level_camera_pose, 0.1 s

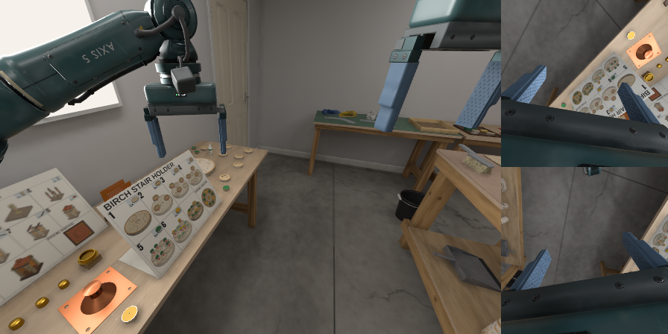R 224 64 233, 0 100 0, -99 0 -13, 110. L -116 156 345, 0 100 0, -99 0 -13, 110. Base. Head -8 30. Camera 628, 0 50 87, 100 0 0
R556516308500600500401500487110 L471539336500600500401500487110 B500500500 E500500

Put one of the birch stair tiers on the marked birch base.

B497521480
